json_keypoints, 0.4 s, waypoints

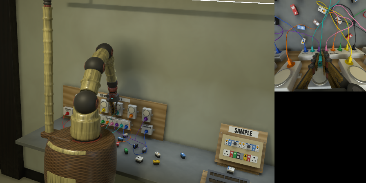R 763 169 199, 24 0 -97, 1 100 0, 11. Base. Camera -1086 -675 968, 91 32 -27, 35 -93 8
{"arm": {"points": [733.3, 168.6, 315.5, 762.5, 153.4, 199.1, 762.8, 184.0, 199.2]}, "base": [0.0, 0.0, 0.000]}

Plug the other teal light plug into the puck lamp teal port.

{"arm": {"points": [744.0, 164.3, 312.1, 773.2, 154.9, 195.6, 773.0, 174.9, 195.7]}, "base": [0.0, 0.1, 0.000]}
